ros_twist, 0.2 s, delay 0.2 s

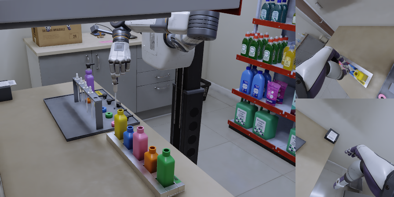R 492 -435 325, 0 0 -100, 100 0 0, 96, tips 15 -12 123, 21 106 124, 4 106 125, -13 107 122, -28 104 102. L 439 345 264, 3 1 -100, -44 -90 -2, 1, tips 14 -35 124, 16 -57 125, 7 -45 63, -10 -42 56, -22 -42 51. Base. Camera 792 1346 640, -40 -83 -39, -90 43 1

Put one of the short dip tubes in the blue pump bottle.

right_twist: {linear: {x: 0.000, y: 0.000, z: 0.000}, angular: {x: 0.00, y: 0.00, z: 0.00}}
right_gripper: {position: 0.096}
right_thumb: {thumb_x: 0.000, thumb_y: 0.000, thumb_z: 0.000}
right_index: {index_x: 0.000, index_y: 0.000, index_z: 0.000}
right_middle: {middle_x: 0.000, middle_y: 0.000, middle_z: 0.000}
right_ring: {ring_x: 0.000, ring_y: 0.000, ring_z: 0.000}
right_little: {little_x: 0.000, little_y: 0.000, little_z: 0.000}
left_twist: {linear: {x: -0.034, y: 0.142, z: -0.103}, angular: {x: 0.03, y: -0.05, z: -0.01}}
left_gripper: {position: 0.000}
left_thumb: {thumb_x: 0.000, thumb_y: 0.000, thumb_z: 0.000}
left_index: {index_x: 0.000, index_y: 0.000, index_z: 0.000}
left_middle: {middle_x: 0.000, middle_y: 0.000, middle_z: 0.000}
left_ring: {ring_x: 0.002, ring_y: -0.005, ring_z: -0.004}
left_little: {little_x: 0.000, little_y: 0.000, little_z: 0.000}
cmd_vel: {linear: {x: 0.000, y: 0.000}, angular: {z: 0.00}}
